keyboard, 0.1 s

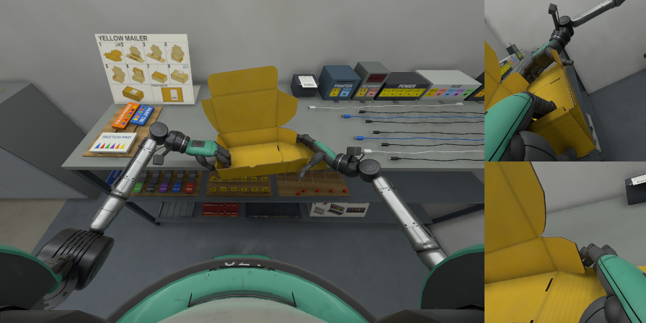R 193 467 369, -83 55 8, 4 -10 99, 96, tips 16 -36 106, 21 129 107, 4 130 109, -13 131 104, -31 125 83. L -82 479 319, 37 91 -18, -93 36 -11, 20, tips 15 -39 122, 21 -73 125, 4 -75 124, -13 -75 121, -27 -79 109. Base. Head 0 50. Camera 1360, 0 80 60, 100 0 0

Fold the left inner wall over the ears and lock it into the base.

L> f1 j1 x15 thumb 0 5 2 index 0 -4 1
